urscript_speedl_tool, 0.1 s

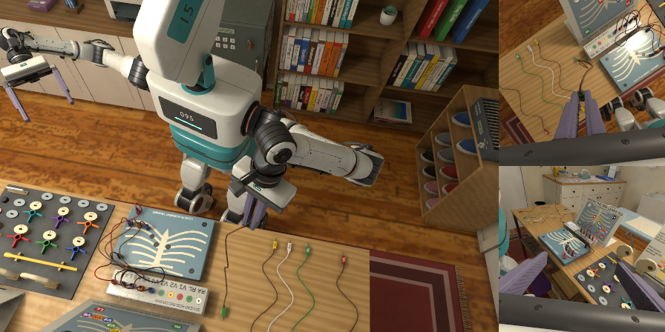R -630 793 711, 50 44 -75, -83 0 -56, 128. L 20 710 295, -14 97 -17, -79 -1 61, 11. Base. Camera 1145, 2 84 53, 100 -2 0

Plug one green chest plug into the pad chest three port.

speedl(in_tool([0.000, 0.000, 0.000, 0.00, 0.00, 0.00]), a=5) # right
rq_move(0) # right
speedl(in_tool([0.083, -0.045, -0.175, -0.09, 0.61, 0.26]), a=5) # left
rq_move(255) # left
set_base([0.000, 0.000, 0.00])
